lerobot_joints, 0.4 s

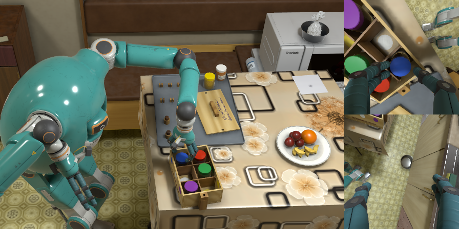R joints -18 89 92 137 113 -106 94, 286 -377 1083, 39 -1 -92, 62 -73 28, 126, tips 0 -75 146, 12 74 147, -12 74 147. L joints 101 47 -71 103 -93 90 -117, 472 63 846, -2 0 -100, -97 25 2, 48, tips 0 33 145, 12 -32 147, -12 -32 147. Torso joints 406. Base. Camera 770 -1122 2241, -20 69 -70, 95 31 3
{"right_j1.pos": -18.4, "right_j2.pos": 88.8, "right_j3.pos": 92.0, "right_j4.pos": 137.3, "right_j5.pos": 113.2, "right_j6.pos": -106.0, "right_j7.pos": 94.2, "right_grip.pos": 100, "right_thumb_x.pos": 0.0, "right_thumb_y.pos": -74.9, "right_thumb_z.pos": 145.6, "right_index_x.pos": 11.5, "right_index_y.pos": 73.6, "right_index_z.pos": 146.7, "right_middle_x.pos": -11.5, "right_middle_y.pos": 73.6, "right_middle_z.pos": 146.7, "left_j1.pos": 101.0, "left_j2.pos": 47.0, "left_j3.pos": -71.1, "left_j4.pos": 102.5, "left_j5.pos": -92.8, "left_j6.pos": 89.8, "left_j7.pos": -117.1, "left_grip.pos": 38, "left_thumb_x.pos": 0.0, "left_thumb_y.pos": 33.0, "left_thumb_z.pos": 145.4, "left_index_x.pos": 11.5, "left_index_y.pos": -32.2, "left_index_z.pos": 146.6, "left_middle_x.pos": -11.5, "left_middle_y.pos": -32.3, "left_middle_z.pos": 146.8, "t1.pos": 405.9, "forward.pos": 0.0, "left.pos": 0.0, "turn_left.pos": 0.0}

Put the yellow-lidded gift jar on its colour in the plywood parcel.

{"right_j1.pos": -18.4, "right_j2.pos": 88.8, "right_j3.pos": 92.1, "right_j4.pos": 137.3, "right_j5.pos": 113.3, "right_j6.pos": -106.0, "right_j7.pos": 94.3, "right_grip.pos": 100, "right_thumb_x.pos": 0.0, "right_thumb_y.pos": -74.9, "right_thumb_z.pos": 145.6, "right_index_x.pos": 11.5, "right_index_y.pos": 73.6, "right_index_z.pos": 146.8, "right_middle_x.pos": -11.5, "right_middle_y.pos": 73.6, "right_middle_z.pos": 146.8, "left_j1.pos": 102.5, "left_j2.pos": 48.5, "left_j3.pos": -69.6, "left_j4.pos": 103.3, "left_j5.pos": -90.5, "left_j6.pos": 91.6, "left_j7.pos": -115.8, "left_grip.pos": 43, "left_thumb_x.pos": 0.0, "left_thumb_y.pos": 37.5, "left_thumb_z.pos": 145.4, "left_index_x.pos": 11.5, "left_index_y.pos": -36.4, "left_index_z.pos": 146.7, "left_middle_x.pos": -11.5, "left_middle_y.pos": -36.5, "left_middle_z.pos": 146.8, "t1.pos": 405.8, "forward.pos": -0.2, "left.pos": -0.1, "turn_left.pos": 0.0}
